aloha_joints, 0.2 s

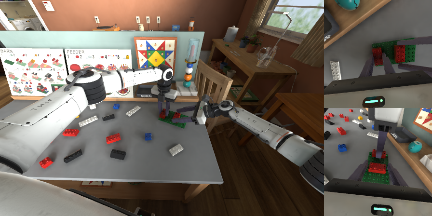R joints 66 17 -82 55 -54 46 -73, 593 73 35, 10 83 -54, 99 -12 0, 73. L joints 84 17 -95 53 89 -81 30, 602 153 25, 0 0 -100, -12 -99 0, 30. Torso joints 318. Base. Head 17 44. Camera 149 25 512, 69 21 -69, 30 -95 0
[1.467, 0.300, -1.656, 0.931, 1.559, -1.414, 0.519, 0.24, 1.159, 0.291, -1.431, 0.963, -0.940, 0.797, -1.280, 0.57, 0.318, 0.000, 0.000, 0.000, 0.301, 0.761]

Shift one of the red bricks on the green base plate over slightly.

[1.464, 0.297, -1.653, 0.922, 1.563, -1.418, 0.512, 0.32, 1.160, 0.291, -1.431, 0.963, -0.940, 0.797, -1.279, 0.57, 0.318, 0.000, 0.000, 0.000, 0.300, 0.761]
